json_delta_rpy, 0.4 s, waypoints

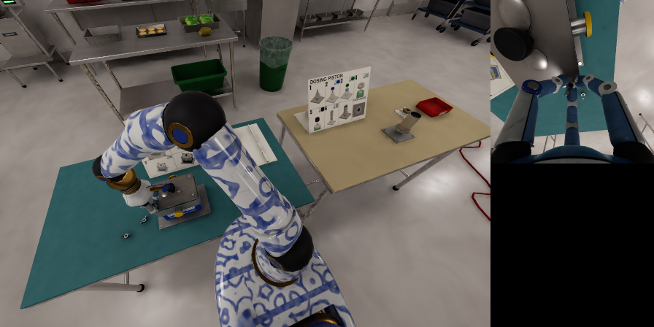R 373 359 175, 1 -1 -100, -74 67 -1, 12, tips 0 -16 147, 10 7 146, -12 7 147. Base. Head -20 54. Camera 8 126 809, 55 -20 -81, -34 -94 0

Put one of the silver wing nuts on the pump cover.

{"arm": {"position": {"x": 0.1, "y": 0.1, "z": -7.7}, "grip": 0.00, "thumb": {"thumb_x": 0.0, "thumb_y": 0.3, "thumb_z": -0.4}, "index": {"index_x": -0.2, "index_y": -0.5, "index_z": -0.4}, "middle": {"middle_x": 1.4, "middle_y": -1.2, "middle_z": -0.9}}}
